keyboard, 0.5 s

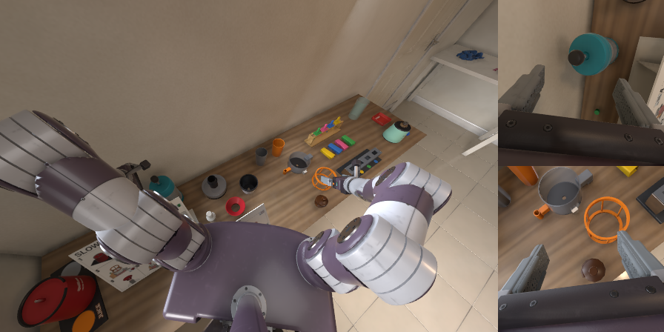R 407 699 382, -5 77 64, 100 0 7, 94. L -428 595 317, -9 88 46, 41 46 -79, 94. Base. Camera 953, 0 84 54, 100 0 0

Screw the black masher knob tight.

L> d32 r17 w11 i12 q43 l29
